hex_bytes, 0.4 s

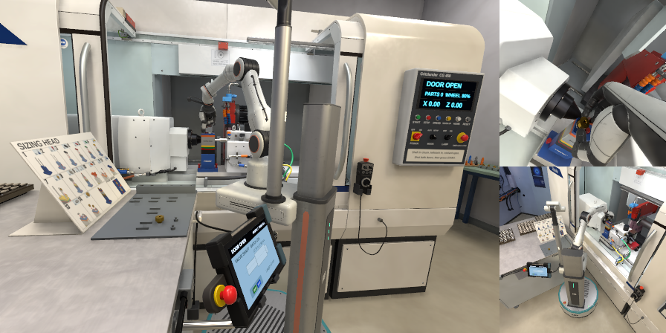R -307 111 1630, -5 100 2, -17 -3 98, 15, tips 23 39 154, 26 89 157, 9 63 99, -14 59 88, -30 58 79. Base. Camera 1273, 1 20 98, 100 -4 0

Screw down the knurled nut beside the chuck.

800800800800800800F2873F8618008BF7A3802800800800800800800800800800800800800
